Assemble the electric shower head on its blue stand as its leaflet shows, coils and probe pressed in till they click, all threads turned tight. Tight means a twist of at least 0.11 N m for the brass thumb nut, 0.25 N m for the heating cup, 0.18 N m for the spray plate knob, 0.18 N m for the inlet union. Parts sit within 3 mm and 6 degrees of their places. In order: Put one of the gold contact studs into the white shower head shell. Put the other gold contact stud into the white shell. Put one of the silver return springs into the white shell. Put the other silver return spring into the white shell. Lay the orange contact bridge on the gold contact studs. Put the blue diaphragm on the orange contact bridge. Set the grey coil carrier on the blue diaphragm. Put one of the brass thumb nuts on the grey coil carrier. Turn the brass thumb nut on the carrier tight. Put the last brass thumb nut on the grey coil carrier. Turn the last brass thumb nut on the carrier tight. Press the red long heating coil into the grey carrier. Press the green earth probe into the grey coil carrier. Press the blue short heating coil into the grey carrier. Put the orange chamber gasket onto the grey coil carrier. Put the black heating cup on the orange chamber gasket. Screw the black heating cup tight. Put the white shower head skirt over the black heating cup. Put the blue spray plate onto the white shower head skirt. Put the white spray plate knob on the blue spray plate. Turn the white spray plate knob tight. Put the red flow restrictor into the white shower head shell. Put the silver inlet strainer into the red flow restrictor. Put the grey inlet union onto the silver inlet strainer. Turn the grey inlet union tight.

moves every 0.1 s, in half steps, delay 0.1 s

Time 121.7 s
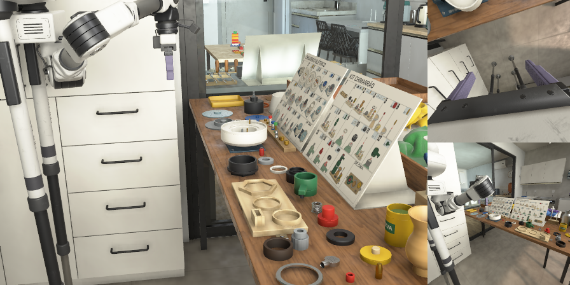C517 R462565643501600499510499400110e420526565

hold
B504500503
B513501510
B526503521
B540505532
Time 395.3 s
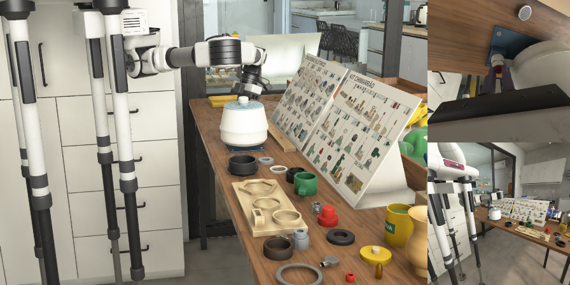C517 R517615696470592476561499420015e505547625

hold
hold
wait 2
R505486504
R510468508
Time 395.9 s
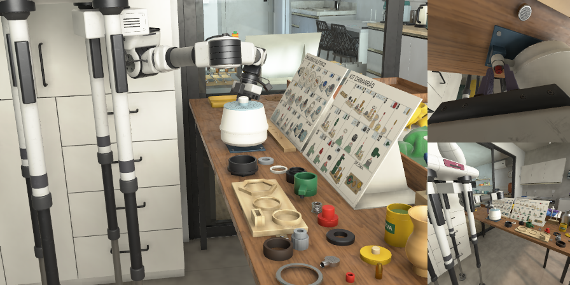C517 R517614696470592476561499420024e505547625

R516454508501502498500
R520454503504506495500
R533472497508514488500
R542496494513520481511
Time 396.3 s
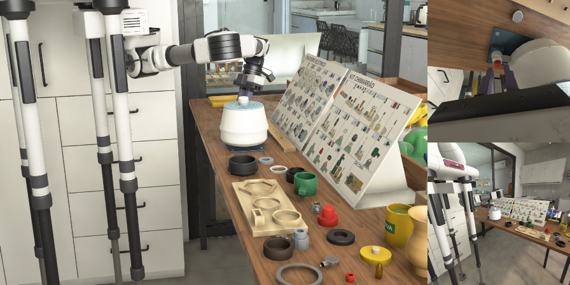C517 R521606697473594480557499418024e504543624

R551514492514522477500
R552518491513522475500
R552518491511524474500
R552520491511524474500
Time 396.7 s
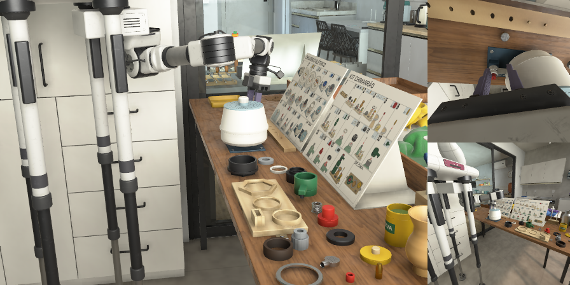C517 R532609695487599492543499410035e499545619

R549534492510522476500
R546548490508520477500
R527558495505512485500
R511558498
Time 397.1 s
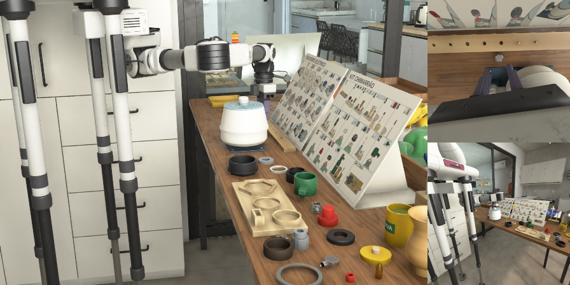C517 R540617693500600499530499405035e496550615

R500544500
R499526502
hold
R500502500
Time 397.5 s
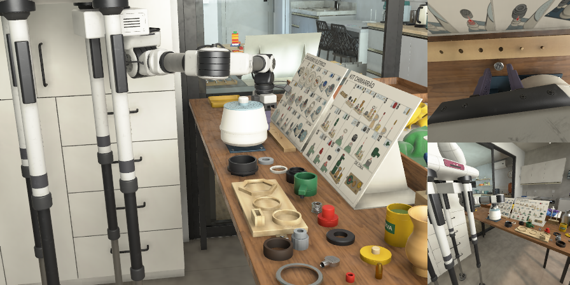C517 R541624693501600499530499405035e496553615

R500500500500502500500
hold
R500500500
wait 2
R500512500
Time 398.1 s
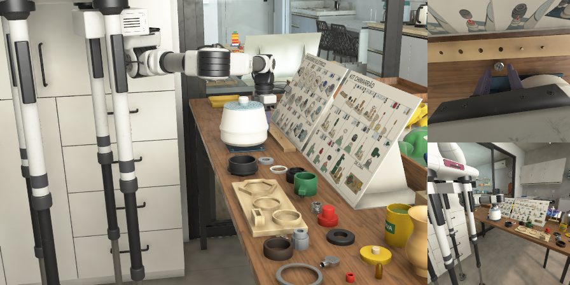C517 R541624693501600499529499404035e496553615

R500522500
R500528500
R502524501
R500520500
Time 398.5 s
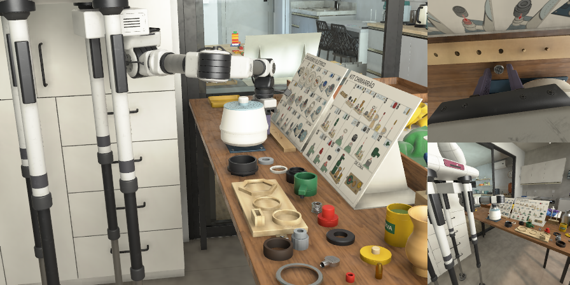C517 R541628693501600499529499404035e497556615

R500514500
hold
hold
R500500500500500500477
hold
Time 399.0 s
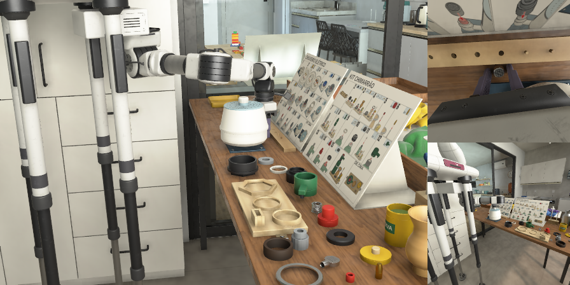C517 R541630693501600499529499404035e497557615

hold
hold
hold
hold
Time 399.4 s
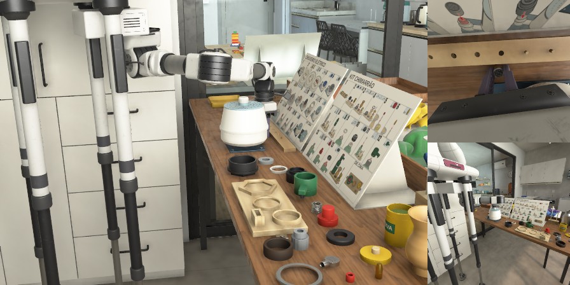C517 R541630693501600499529499404021e497557615

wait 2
R500484500
R500464500
R501434498
R494416500500502500500
R470412502500506500500
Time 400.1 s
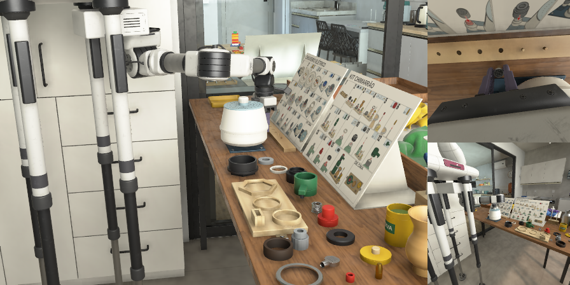C517 R541621693501600499529499404021e496550615

R440424507500512500500
R415446508502516501500
R403468511501520503500
R414498510501518503500
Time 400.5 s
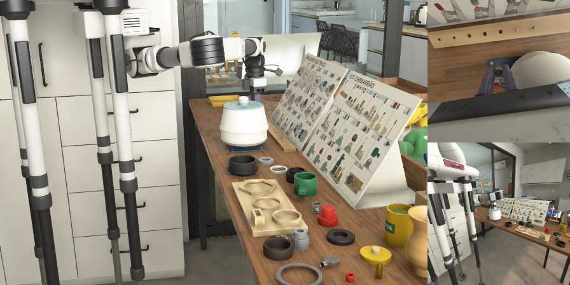C517 R528607694502600500521499402021e489543611

R436518507499512502500
R465526505499506502500
R487520502
R497510501502502501500
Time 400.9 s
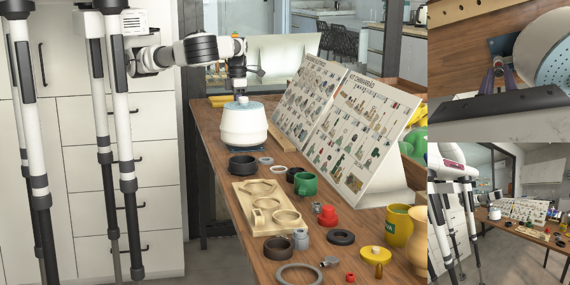C517 R516610696501600499513499401021e488543610

R500504500
hold
hold
hold
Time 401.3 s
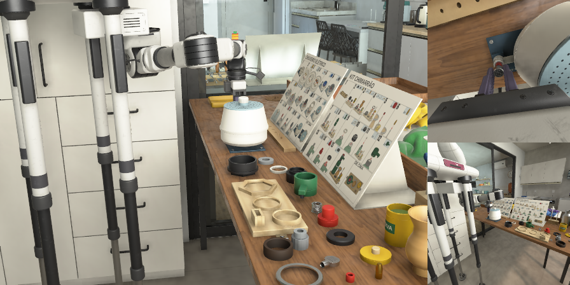C517 R516611696501600500513500401021e488544610

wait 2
R500502500
R502506501
R502510501
R503510499
R500512500
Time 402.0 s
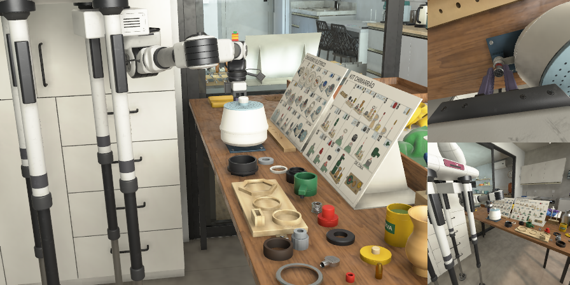C517 R517613696501600500513500401021e488545610

R500512500
R498512499
R500510500
hold
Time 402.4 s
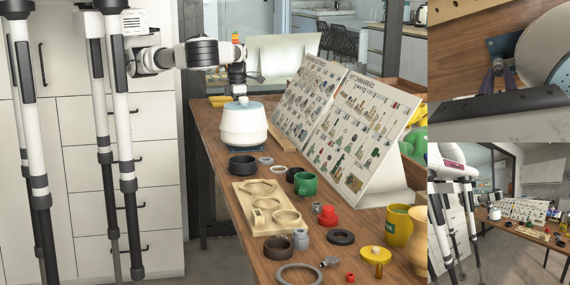C517 R517615695501600500513500401021e488546610

hold
R500502500
hold
hold
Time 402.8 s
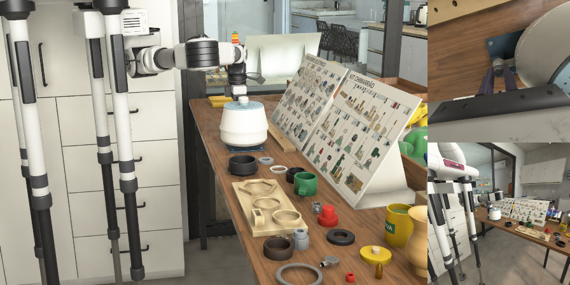C517 R517616695501600500513500401021e489546610

R500500500498500499510
R500500500498500499508
hold
hold
hold
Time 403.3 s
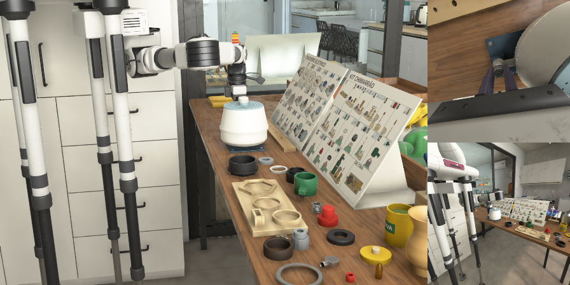C517 R517616695501600499513499401029e489546610

hold
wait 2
R500482500
R500460500
R501432498
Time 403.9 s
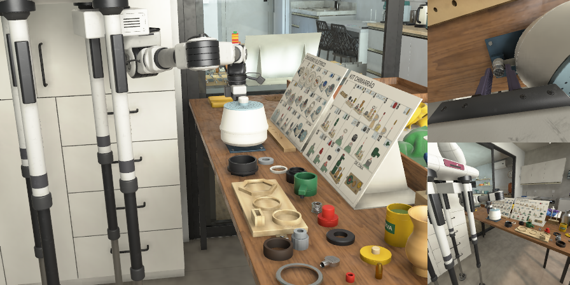C517 R517613696501600499513499401029e488544610

R503414497500498500500
R513406492500492500500
R526414486500484500511
R544446477500474500500
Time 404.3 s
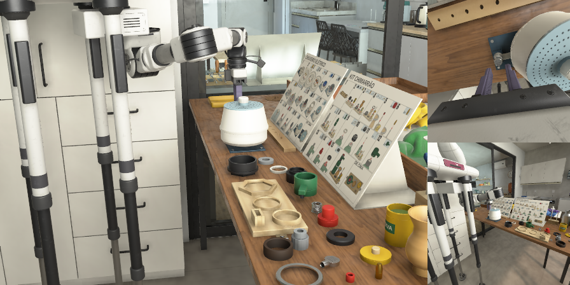C517 R518596695501600499516499401029e485537610

R557478471500468500500
R564496467498464499500
R564498467498462499500
R564498467498462499500
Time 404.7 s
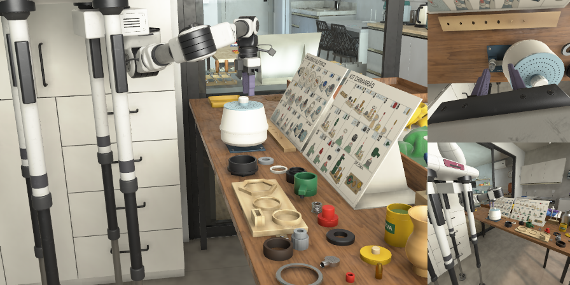C517 R530591689501600499538499408040e486540609

R562504469500462500500
R554528472500468500500
R542554476500474500500
R525568488498484499500
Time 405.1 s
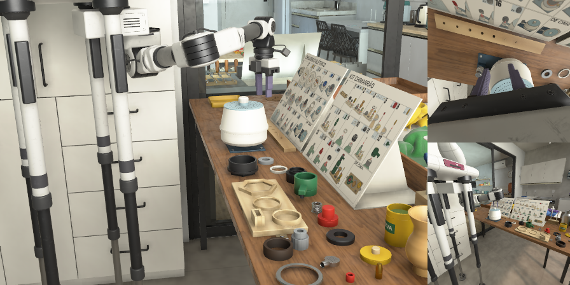C517 R541594683501600500559499420040e488546610

R510566495
R499548502
R497528501
R500512500
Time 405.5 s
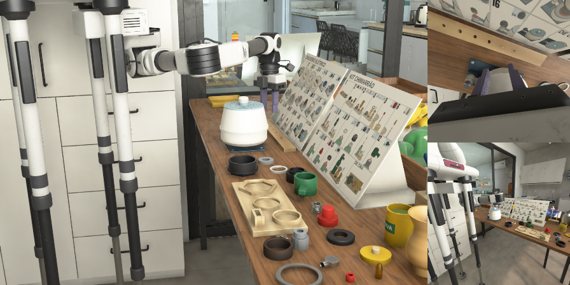C517 R543606682501600499563499423040e489550610

hold
R500500500
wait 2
B501498497
B502494492
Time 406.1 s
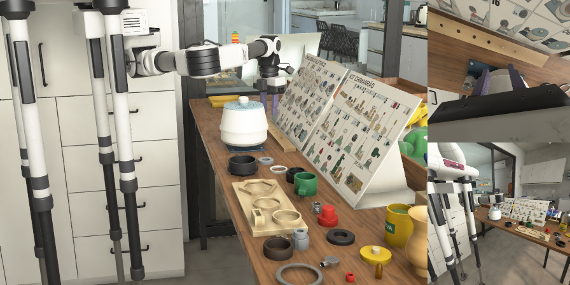C517 R543607682501600499563498422040e489551609

B504489486
B506484481
B508480475
B509476470
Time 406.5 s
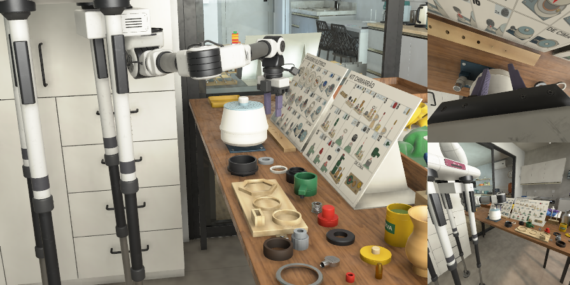C517 R548607672501600499560498420040e491551599

B511472465
B512468460
B513464456
B513461452
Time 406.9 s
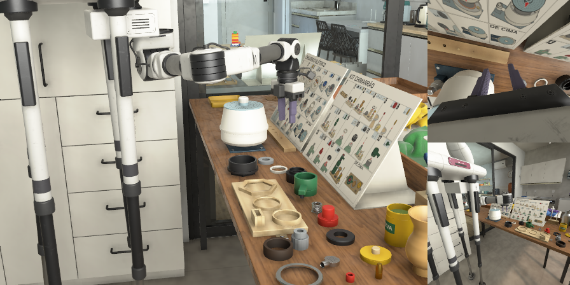C517 R558607645501600499551498414040e494551578

B514459449
B515457446
B516455444
B516453443
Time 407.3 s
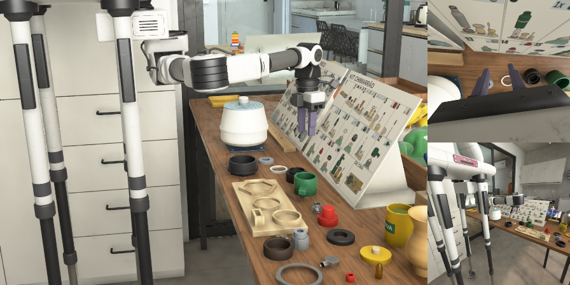C517 R566607607501600499538498408040e493551549

B517452442
B517452441
B516453441
B516453441
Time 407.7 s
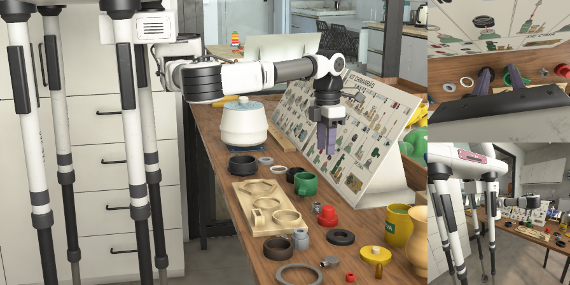C517 R570607562500600499522498403040e488551517

R498500499501500498500 B516454443
R500500500 B516455445
B515458448
B514460450
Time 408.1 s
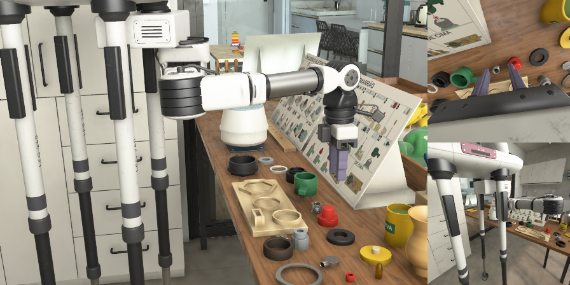C517 R565607518501600499506499400040e477551487

B513463454
B512466458
B511470462
B510473466
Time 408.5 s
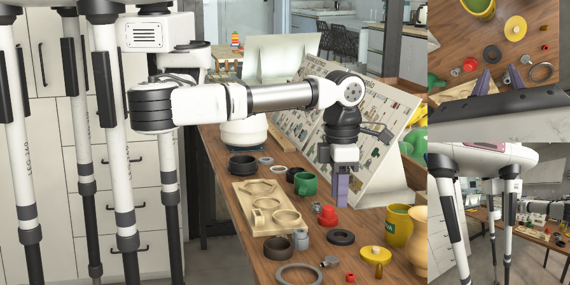C517 R557607485501600499494499400040e466551466

B508477472
B507482478
B505487483
B504492489
